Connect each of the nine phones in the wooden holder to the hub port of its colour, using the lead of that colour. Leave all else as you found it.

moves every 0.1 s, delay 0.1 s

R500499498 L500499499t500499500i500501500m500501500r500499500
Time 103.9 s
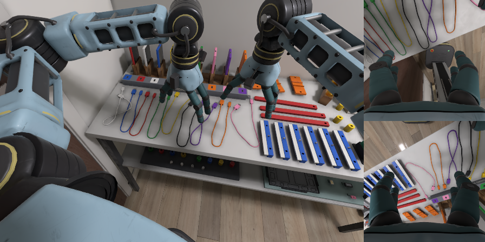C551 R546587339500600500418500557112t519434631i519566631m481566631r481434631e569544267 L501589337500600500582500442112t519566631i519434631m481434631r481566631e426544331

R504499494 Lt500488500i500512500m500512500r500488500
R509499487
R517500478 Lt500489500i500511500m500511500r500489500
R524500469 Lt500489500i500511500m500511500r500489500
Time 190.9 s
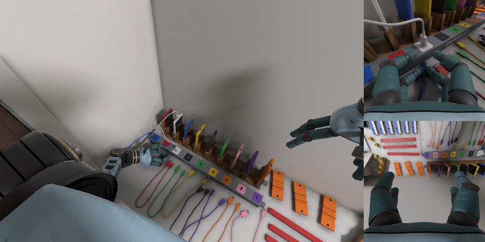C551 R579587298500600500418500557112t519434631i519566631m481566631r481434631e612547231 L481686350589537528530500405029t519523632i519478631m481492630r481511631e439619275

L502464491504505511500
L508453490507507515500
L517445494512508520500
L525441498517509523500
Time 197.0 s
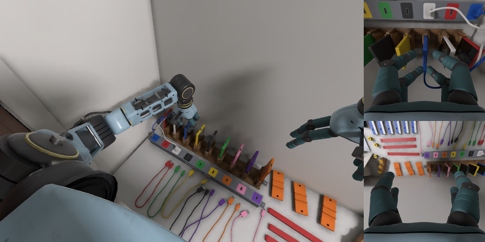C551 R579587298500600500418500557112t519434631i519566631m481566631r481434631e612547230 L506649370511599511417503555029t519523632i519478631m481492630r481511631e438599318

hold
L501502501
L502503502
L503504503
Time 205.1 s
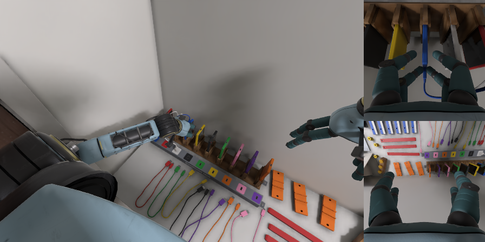C551 R579587298500600500418500557112t519434631i519566631m481566631r481434631e612547231 L506658369536575555417500555029t519523632i519478631m481492630r481510630e420604301

Lr500505499
Lm500495499r500505499
Lm500495499r500506499
Lm500493500r500507500
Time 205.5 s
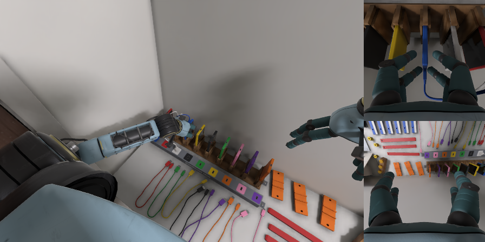C551 R579587298500600500418500557112t519434631i519566631m481566631r481434631e612547230 L506658369536576554417500555029t519523632i519478631m481487629r481515629e421604300

Lm500494501r500505501
Lm500496502r500502502
Lm500499502
hold
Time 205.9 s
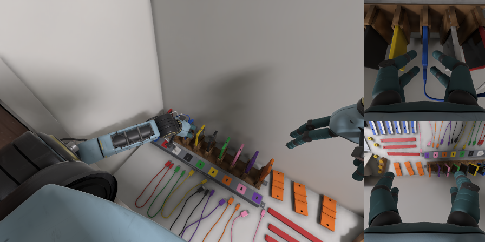C551 R579587298500600500418500557112t519434631i519566631m481566631r481434631e612547230 L506658369536576554417500555029t519523632i519478631m481481630r481520630e421604301

hold
hold
L497492493499500500500t500498499i500502499m500501499
L494483487498498500500t500494498i500507498m500507498r500494498
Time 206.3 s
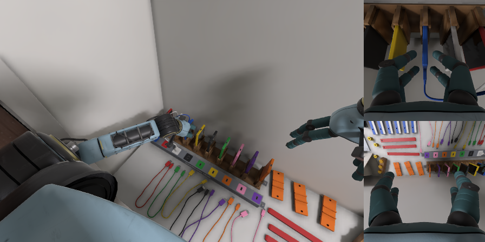C551 R579587298500600500418500557112t519434631i519566631m481566631r481434631e612547230 L505658369536576554417500555028t519523631i519478631m481482631r481520631e420604300

L491474478495492499500t500496500i500503500m500499500r500499500
L490469471492486498500t500496499i500506498m500506498r500494498
L493470468490480495500t500501501i500499501m500499501r500502501
L496474467489475491500t500501501m500497501e505514481
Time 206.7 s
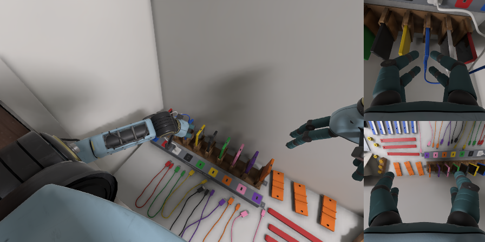C551 R579587298500600500418500557112t519434631i519566631m481566631r481434631e612547230 L502648360531580552410507543019t519518630i519483630m481486630r481516630e416603298

L498481469488472488500e509518476
L498486471488472486500e511519474
L497491474488473485500m500498500e509516472
L497495476489473483500
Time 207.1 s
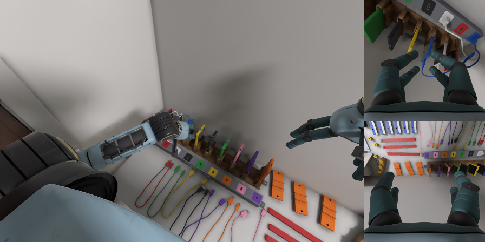C551 R579587298500600500418500557112t519434631i519566631m481566631r481434631e612547231 L501642350527583549404526509022t519519632i519481631m481482631r481519631e419608289

L495499478490474481500
L494501479492475480500
L493504479493475479500
L493506480494476478500
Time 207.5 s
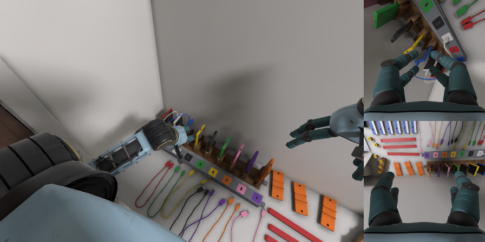C551 R579587298500600500418500557112t519434631i519566631m481566631r481434631e612547231 L500643342531581549416548475022t519519632i519481631m481481631r481519631e419612274

L491508481492478477500
L489510482490480476500
L488511483487483475500
L486513484485486475500
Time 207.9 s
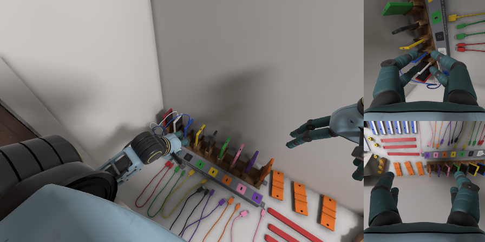C551 R579587298500600500418500557112t519434631i519566631m481566631r481434631e612547231 L497646336542577549442564450022t519519632i519481631m481481631r481519631e417610258

L485515487484490474500
L485515489483493473500
L485515491483495472500
L485515492484497471500
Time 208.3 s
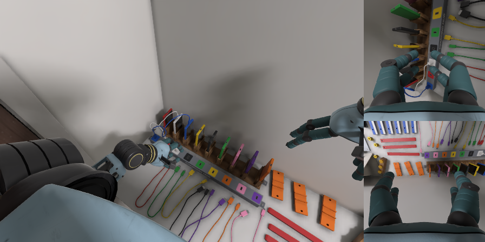C551 R579587298500600500418500557112t519434631i519566631m481566631r481434631e612547231 L492651332562569538470566431022t519519632i519481631m481481631r481519631e409602253

L484516494485497470500e472476517
L482519496486495470500e493493501
L483520498488492470500e518513481
L485520497489490470500
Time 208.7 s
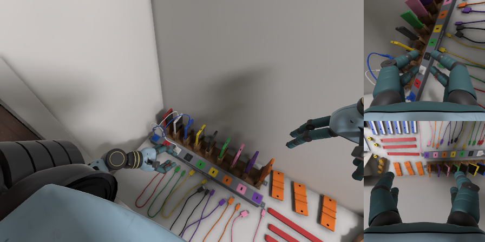C551 R579587298500600500418500557112t519434631i519566631m481566631r481434631e613547230 L487658330581549532496558419022t519519632i519481631m481481631r481519631e405598254

L488521497489487471500
L489524499487484474500
L491526503484481479500
L492528506480480485500
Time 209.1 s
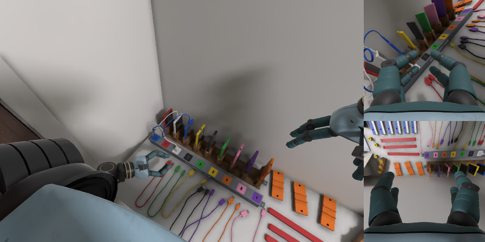C551 R579587298500600500418500557112t519434631i519566631m481566631r481434631e612547231 L482666331587527541529541413022t519519632i519481631m481481631r481519631e419607247

L493529509477479489500
L494529511477479491500
L496528512479480494500
L498525511483482496500
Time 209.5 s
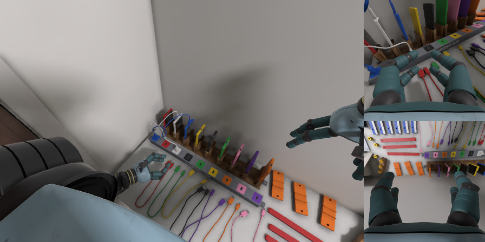C551 R579587298500600500418500557112t519434631i519566631m481566631r481434631e612547231 L480676335578530555554512417022t519519632i519481631m481481631r481519631e425611247

L500520509488486497500
L501515507492490498500
L501509504495494499500
hold
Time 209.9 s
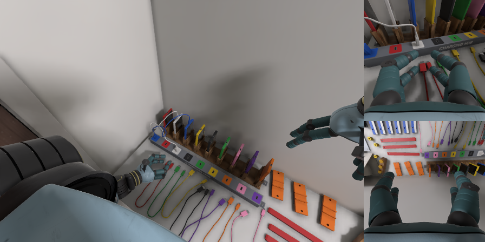C551 R579587298500600500418500557112t519434631i519566631m481566631r481434631e612547231 L480683338571534561565500424022t519519632i519481631m481481631r481519631e429613248

hold
hold
L499499499e495498503
L499499500e489497506
Le484496509
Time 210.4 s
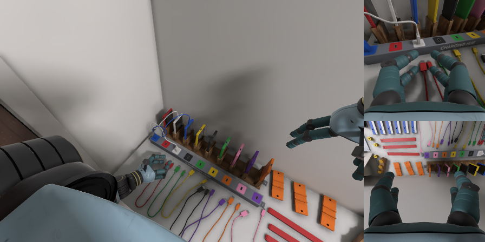C551 R579587298500600500418500557112t519434631i519566631m481566631r481434631e612547231 L480683338571535562566499425022t519519632i519481631m481481631r481519631e427613249

Le482495511
Le484495510
hold
hold
